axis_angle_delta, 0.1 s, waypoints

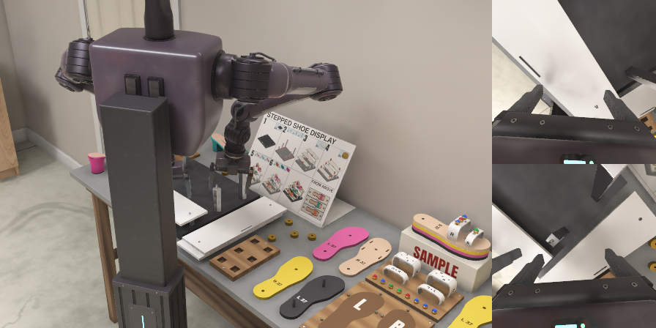R 357 -73 135, 0 15 -99, 31 -94 -14, 110. L 297 110 104, 3 -10 -99, 31 -95 11, 110. Base. Camera -1193 -585 1106, 84 25 -48, 28 -96 1

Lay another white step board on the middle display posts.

right position: 2.1 -3.4 -0.7; rotation: 0.05 -0.08 1.00 12.7
left position: -3.2 -4.7 -0.2; rotation: -0.01 -0.02 1.00 12.9
base: 0.0 0.0 0.0
